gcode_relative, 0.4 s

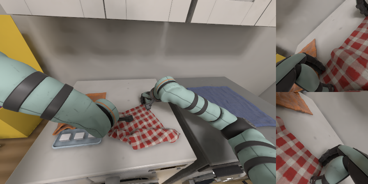R 570 -112 104, 0 0 -100, 94 34 0, 37, tips 12 15 104, 18 64 105, 3 64 105. L 484 73 104, 0 0 -100, -94 -33 0, 37, tips 13 -15 105, 18 -64 105, 3 -64 105. Base. Head -8 22. Camera 246 -14 473, 76 -13 -63, -13 -99 4

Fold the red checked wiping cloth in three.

T1 G91 G1 X-0.2 Y0.5 Z-4.2 A0.0 B0.0 C0.0 S37.5
T1 M100 (thumb) 0.1 -1.0 -0.1
T2 G91 G1 X-0.8 Y-0.4 Z-5.5 A0.0 B0.0 C0.0 S37.1
